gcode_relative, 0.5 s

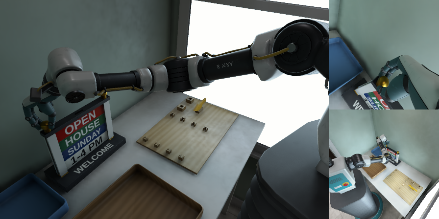R 449 -629 254, 0 0 -100, 69 -73 0, 20, tips 14 30 124, 25 63 125, 5 66 125, -10 42 58, -20 38 54. Base. Camera 478 -3 698, -49 -65 -58, -81 58 3

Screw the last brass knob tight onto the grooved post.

G91 G1 X1.1 Y-1.1 Z-1.0 A0.2 B-0.2 C-19.9 S5.3
